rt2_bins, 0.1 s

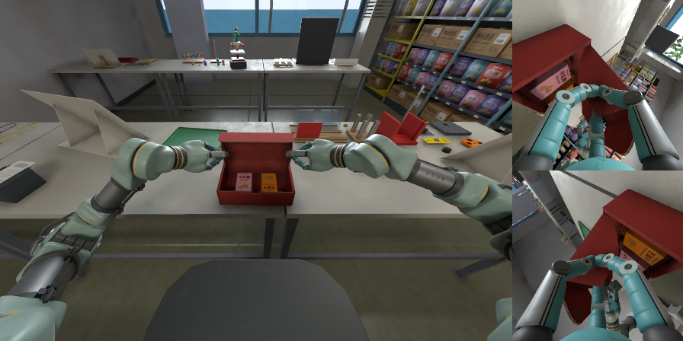R 555 -123 163, 66 56 -49, -75 52 -41, 3, tips 0 -9 146, 6 -1 145, -11 8 148. L 557 118 162, 70 -51 -49, 71 53 47, 2, tips 0 7 146, 6 -1 145, -12 -8 148. Base. Head 0 42. Camera 106 -1 508, 74 0 -68, 0 -100 0

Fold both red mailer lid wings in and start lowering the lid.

0 123 128 119 127 115 133 243 128 128 128 128 128 128 128 128 128 123 129 118 129 116 123 247 128 128 128 128 128 128 128 128 128 128 128 128 128 128
